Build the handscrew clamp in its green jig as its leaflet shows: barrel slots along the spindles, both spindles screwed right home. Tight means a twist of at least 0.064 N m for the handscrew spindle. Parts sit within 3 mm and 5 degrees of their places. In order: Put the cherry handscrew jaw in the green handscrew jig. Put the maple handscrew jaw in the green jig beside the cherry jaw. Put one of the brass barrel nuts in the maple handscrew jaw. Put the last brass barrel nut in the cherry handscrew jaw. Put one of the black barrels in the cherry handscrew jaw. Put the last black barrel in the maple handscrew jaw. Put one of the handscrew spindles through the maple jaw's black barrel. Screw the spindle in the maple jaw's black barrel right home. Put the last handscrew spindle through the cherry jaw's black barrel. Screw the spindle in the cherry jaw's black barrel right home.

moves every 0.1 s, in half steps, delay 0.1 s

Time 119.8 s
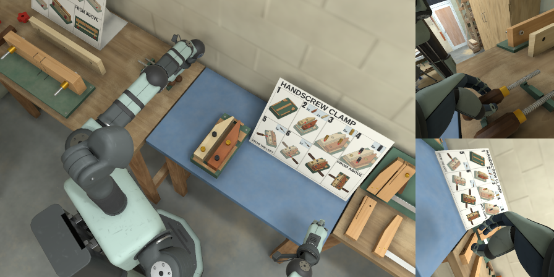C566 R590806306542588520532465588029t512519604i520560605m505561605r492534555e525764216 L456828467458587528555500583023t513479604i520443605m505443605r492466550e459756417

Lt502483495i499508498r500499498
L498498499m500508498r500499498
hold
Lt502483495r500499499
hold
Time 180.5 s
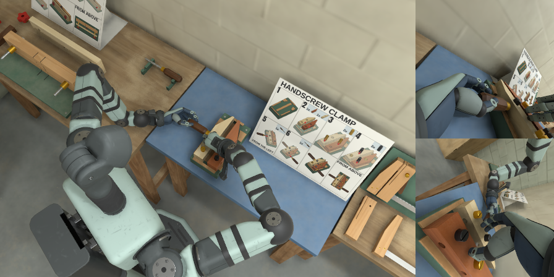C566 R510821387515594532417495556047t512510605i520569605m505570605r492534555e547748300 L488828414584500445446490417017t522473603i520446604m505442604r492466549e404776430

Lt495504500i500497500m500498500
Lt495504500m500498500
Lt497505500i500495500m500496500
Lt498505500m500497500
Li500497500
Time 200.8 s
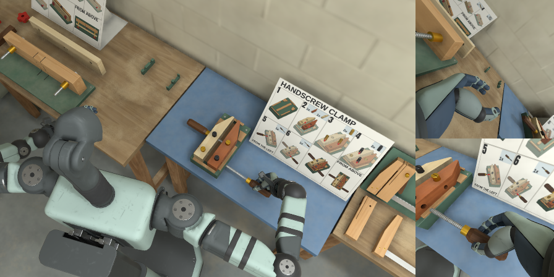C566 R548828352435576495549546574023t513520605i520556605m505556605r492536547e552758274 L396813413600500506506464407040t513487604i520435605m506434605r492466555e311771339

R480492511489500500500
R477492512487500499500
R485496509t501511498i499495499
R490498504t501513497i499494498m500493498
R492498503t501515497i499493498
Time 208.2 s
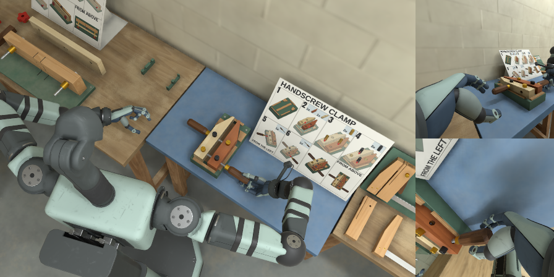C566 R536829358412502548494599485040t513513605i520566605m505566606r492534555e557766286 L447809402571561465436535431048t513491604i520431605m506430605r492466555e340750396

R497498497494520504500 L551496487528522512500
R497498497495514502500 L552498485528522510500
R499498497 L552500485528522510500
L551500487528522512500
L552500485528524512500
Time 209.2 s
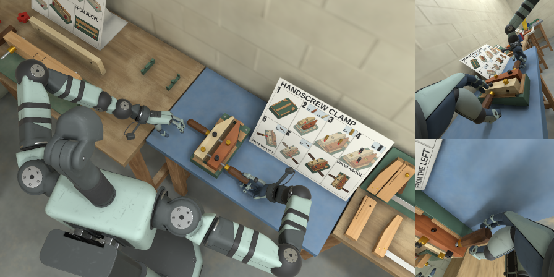C566 R536829358418502557490598483040t513513605i520566605m505566606r492534555e555768281 L475811396542588480410540487048t513491604i520431605m506430605r492466555e377736407

L550506484527522509500
L550506484527522507500
L550506484529524508500
L549506482528524510500
L549506482528524510500
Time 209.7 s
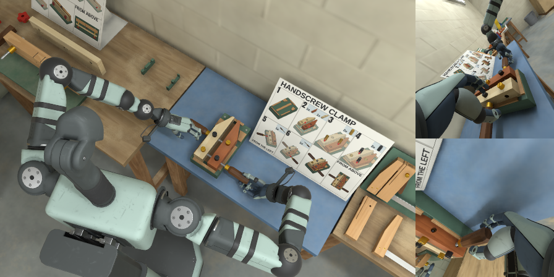C566 R536829358418502557490598483040t513513605i520566605m505566606r492534555e555768281 L489813392532595496407532516048t513491604i520431605m506430605r492466555e397731404

L551506482527524507500
L550506484527524507500
L548508483527524507500
L548508483527524507500
L546506483527524507500
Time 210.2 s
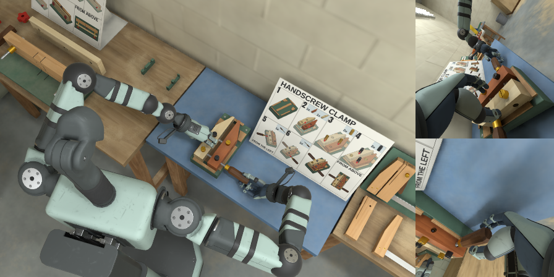C566 R536829358418502557490598483040t513513605i520566605m505566606r492534555e555768281 L503816389525596513412517544048t513491604i520431605m506430605r492466555e415728397

L543506486526522506500
L533504488520518504500e542508477
L524502490514512504500e524512489
L510502496508506501500
L501500498
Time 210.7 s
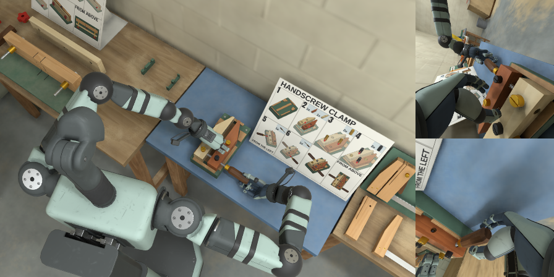C566 R536829358418502557490598483040t513513605i520566605m505566606r492534555e555768281 L511817387523594525419505558048t513491604i520431605m506430605r492466555e425729391

hold
hold
hold
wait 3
R496498498 L494498500
L493498501
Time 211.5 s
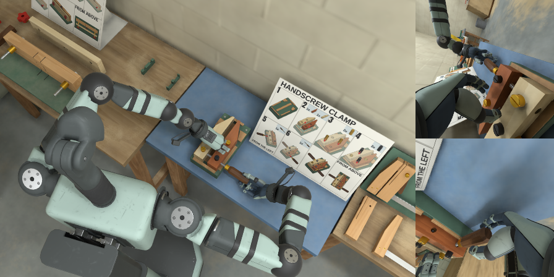C566 R536829358418502557490598483040t513513605i520566605m505566606r492534555e555768281 L511817387524594525419505558048t513491604i520431605m506430605r492466555e425729391

R496498498
hold
hold
L496508500
L493516501500498500500
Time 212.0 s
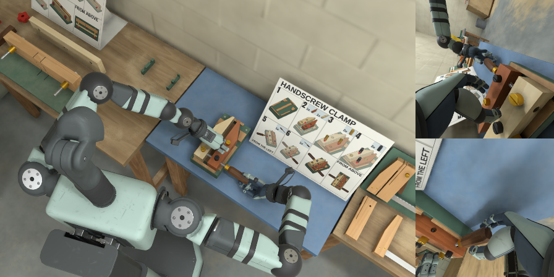C566 R536829358418502557490598483040t513513605i520566605m505566606r492534555e555768281 L511818387524594525419505558048t513491604i520431605m506430605r492466555e425729391

L492518503
L492516503500498500500e500518511
L495510502e498516510
hold
hold
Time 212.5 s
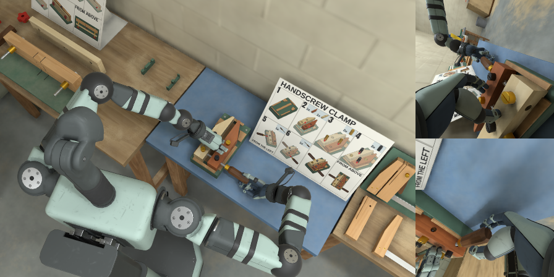C566 R535829358418502557490598483040t513513605i520566605m505566606r492534555e555768281 L510820388524594526418505557048t512491604i520430605m506430605r492466555e424732393

hold
Lt501501501
hold
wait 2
R497498501511500494500t500502500i500498500m500498500e496496490
R497498501526500485500t500504499m500498499 Li500500501
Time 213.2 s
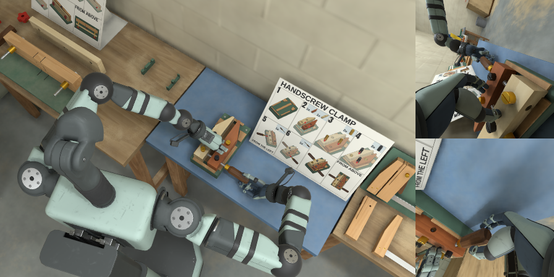C566 R535829358418502557491598484040t513513605i520566605m505566606r492534555e555768280 L510820388523594526418505557048t512491605i520430605m506430605r492466555e424732393

R496498498548498468500t500509499i499496500m500496499r500500498
R498498499570498452500t500501500i499500500m500499500r500499500
R499498497582500444500i500501500 Lt501501500i499500500
R499498497583500442500i501501500r500500501
R498498499583500442500t500498500
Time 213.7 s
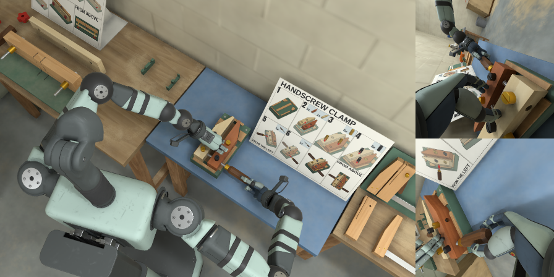C566 R535828358417501556527588539035t513516604i520564605m505563605r492533555e542775262 L510820388524594526418505557048t512491605i520430606m506430605r492466555e424732393

R498498499585500443500t500502500i500499500m500498500e442558462
R499500497585500443500t500505500i500495500m500495500 Lt501501499
R499500497579500447500 Li501500499
R498500499553502462500t500505500i500496500m500495500
Rt500504500i500496500m501500500 Lt502501500
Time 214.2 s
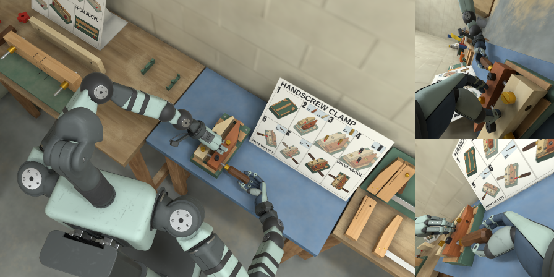C566 R535828358417501556555518581027t513520604i520560605m505559605r492534555e531789257 L510820388524594526418505557048t512491604i519430605m506430605r492466555e424732393

R498498499473500519500t500502499i500499500m500499499
R496498498431500549500t500507498i499498499m500497498r500500498e529450499
R496500500411500562500t501511497i499496499m500493498
R496500500407500565500i499495499r500500497 Lt501501501i500501501
R497500501406500564500t500507498e568446555
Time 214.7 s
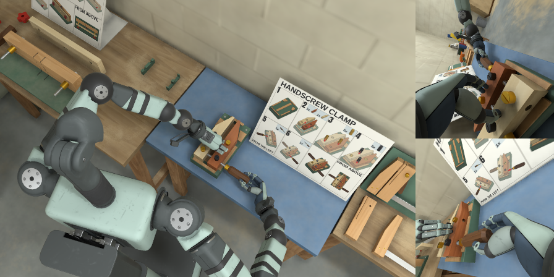C566 R535828358417501556542567561022t513523604i520558605m505559605r492534554e540776260 L510820388524594526418505557048t513491604i520430605m506430605r492466555e424732393

R496500500406500562500t500508498m499493498r500500498
R496498500406500564500t499507498m499494498r500500498
R496498498407500565500t499505499i500497500m500495499r500500498
R494498498408500563500t499507499r500500498
R494500498409500561500t499509498i499496499m500495498r500500498
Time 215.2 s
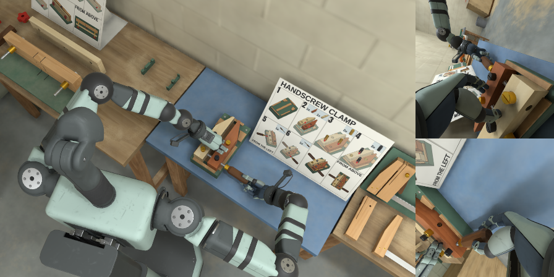C566 R535828359417500556489598483023t514522604i520557605m505558605r492534551e557766285 L510820388524594526418505557048t513491605i520431606m506430605r492466555e424732393

R494500498418500556500t499508498i499498499r500501498 Li500499500
R494500498427498549500t499510498i499497499r500501498
R494498498441498542500t499507498i500498499m500497499r500500499
R494498500462500527500t500502499i500499500m500500501r500499501
R494498498488500508500t501500500i500501500m500501500
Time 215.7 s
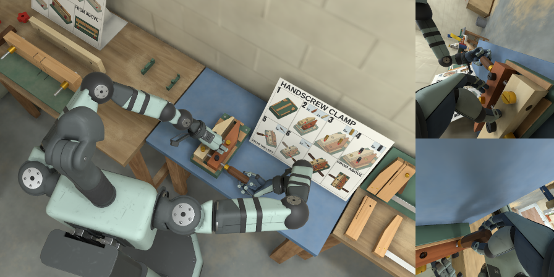C566 R535829359417501556453552429023t513521604i520556605m505557604r492535548e560761321 L510820388523594526418505557048t513491605i520431606m506430605r492466555e424731393

R495498496521498485500t501499500m500501500e507496442
R497498497548500468500i500501500m500501500
R499498497561502458500t499500500i500502500m500502500 Lt500502500
R499498497574500449500t499497500i500504500m500504500 Li501500500
R497500501586500441500t498496500i500505500m500505500r500500502e466538360 L496506500499500502500
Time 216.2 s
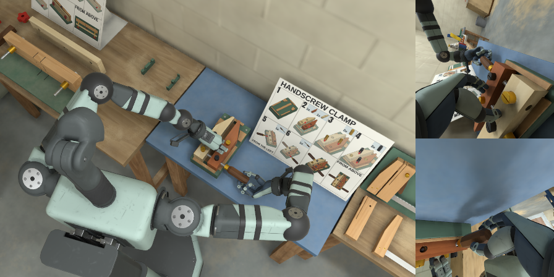C566 R535828358417501556467581451027t515518604i520558605m505559605r492534549e559764293 L510820388523594526418505557048t513491605i519431605m506430605r492466555e424732393

R497498501590500436500t498495500r500500504
R500498500593500435500t499498500i500503500r500500505
R499498497593500435500
R499498497593500435500
R499500497592500437500r500500501
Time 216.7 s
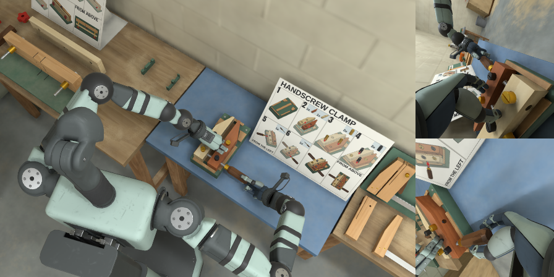C566 R535828359417501556523592532036t513515604i520564605m505563605r492534554e542776263 L510820388523594526418505556048t513491605i520430605m506430605r492466555e424732393

R499500497594500438500t500502500i500499500m500499500r500500501
R499500497594500438500t500505500i500496500m500496500
R499500497586500441500 Li501501500
R498500499559500458500t500504500i500496500m500496500
Rt499504500i500496500m500496500
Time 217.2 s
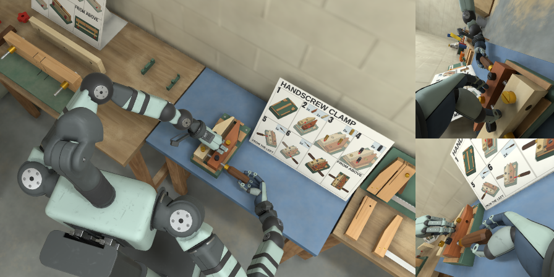C566 R535828359417501556555519581029t513519604i520560605m505560605r492534555e530790257 L510820388523594526418505556049t512491605i520430605m506430605r492466555e424732393

R496500498473500519500m500496500
R496500498430500548500t500499500i500501500m500501500e528450496 Lt501501500
R496500500412500560500t501504499i499500500m500498499
R496498500406500564500t501509498i499497499m500495498r500500498 Lt501500500
R496498500407500565500t501511497i499495499m500494498
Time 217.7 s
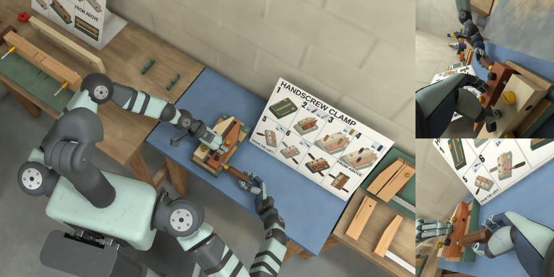C566 R535828359417501556542567562025t513521604i520559605m506559605r492534555e539778259 L510820388523594526418505556049t513491605i520430605m506430605r492466555e424732393

R497500501408502563500i500494499r500500497
R498500499406500562500t500510498m499493498
R496498498406500562500r500500498
R496498500406500564500i499494499r500500498
R496500498408500563500r500500498
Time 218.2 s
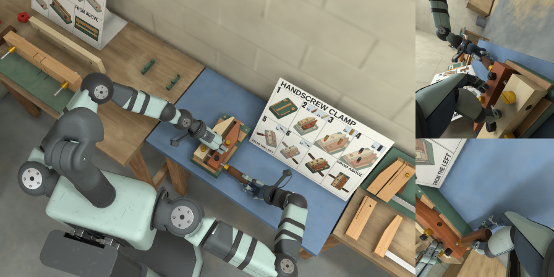C566 R535828359417501556489598483023t514523604i520558605m505558605r492534552e557766285 L510820388523594525418505556049t513491604i520430605m506430605r492466555e424732393

R494500498415500557500
R493498497421500553500i499496499r500500498
R494498498439500542500t500506499i500498500m500498500r500500499 Li500502500
R496500500466500525500t500501500i500501500m500501500r500500501e491492603
R494498498499500502500t500500499m500501500
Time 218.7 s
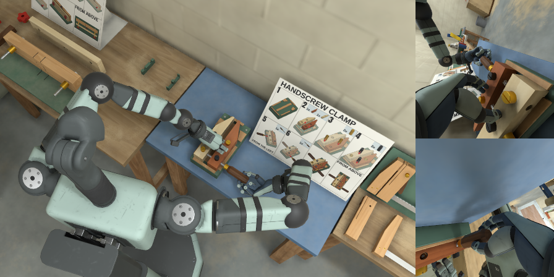C566 R535829359418502557452551428023t513521604i520557605m505557605r492534549e560761321 L510820388523594525418505556049t513492604i520430605m506430605r492466555e424731393

R495498496533498479500t500499500i500501500m500501500 Lt500499500
R498498495554498464500i500501500m500501500
R499498497567500455500t499500500i500502500m500502500
R498498499580500445500t499496500i500505500m500505500
R497498501589500438500t499495500i500505500r500500502 Lt501499500
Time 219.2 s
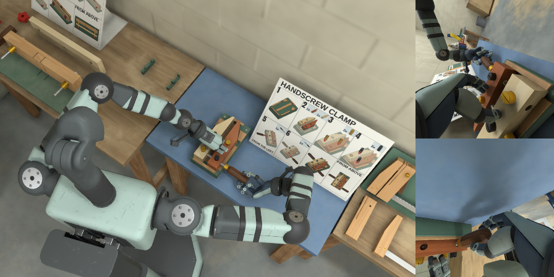C566 R535829358417500556470585456028t514519605i520559605m505560605r492534551e559764291 L510820388523594526418505556048t512491604i520430605m506430605r492466555e424732393

R497498501593500435500t499496500r500500503
R500498500590502436500r500500504 Li501502500
R501498498592502437500
R499498497592500437500
R498500499592500437500 Lt502499500
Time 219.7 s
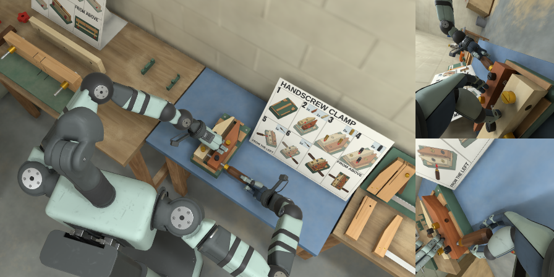C566 R535828359417501556526589538036t513515604i520564605m505563605r492534555e541776262 L510820388523594526418505556048t512491604i520430605m506430605r492466555e424732393

R498500499592500437500t500504500i500497500m500497500
R497500497592500437500t500506500i500495500m500495500e447568482
R497502497577500446500 Lt502500500
R497502497547500466500t500505500i500495500m500495500
R498500499521500485500t500501500i499500500m501500500
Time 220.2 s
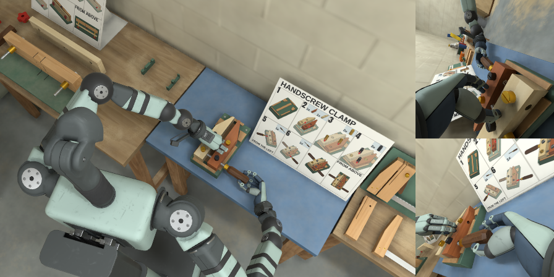C566 R535828359417501556556515582026t513520604i520559605m505559605r492534555e530790257 L510820388523594526418505556048t512491604i520430605m506430605r492466555e424732393

Rt500504499i499498500m500498499
Rt500509497i499497499m500496498r500500498
Rt501512497i500495499m500494498 Li500502500
Rr500500497 Lt502499501
R498498499483500510500i500495499m500494499
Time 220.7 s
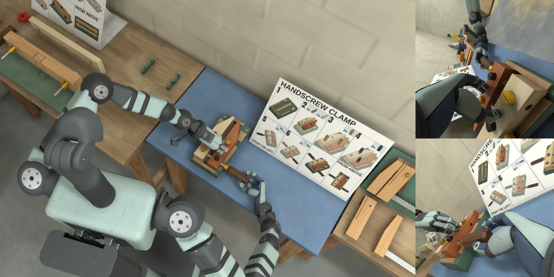C566 R535828359417501556556509582022t513523604i520557605m505558605r492534553e530791257 L510820388523594525418505556048t512491604i520430605m506430605r492466555e424732393

R498498499448500536500t500511497m500493498r500500498
R498500499419500557500r500500498e538440503
R498500499409500561500i499495499r500500498
R498500499406500562500 Lt502500500
R496500498407500565500r500501498e566448559
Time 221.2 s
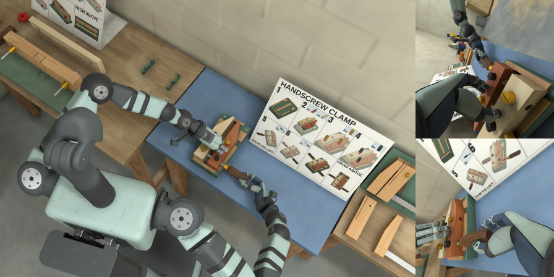C566 R535828359417501556535579550022t513523604i520557605m506558605r492534550e541776261 L510820388523594526418505556047t512491605i520431605m506430605r492466555e424732393

R496500498407502565500
R496500498406500564500 Li500501501
R496498498408500563500r500501498
R494498498408500563500 Li500500501
R495498496409500561500
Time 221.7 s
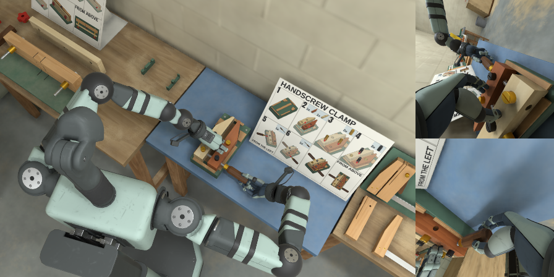C566 R535829359418501557479593468022t514523604i520557605m506558605r492535547e558765288 L510820388523594525418505557048t512491605i520431606m506430605r492466555e424732393

R495500496418498556500
R493500495426498551500t499509498i499496499m499495499r500501500 Lt502500499i500500499
R495498496450500535500t500504500i500499500m500499500r500501500
R496498498476502516500t500501500i500501500m500501500r500499500
R495498496511500494500i500502500m501501500r500499500
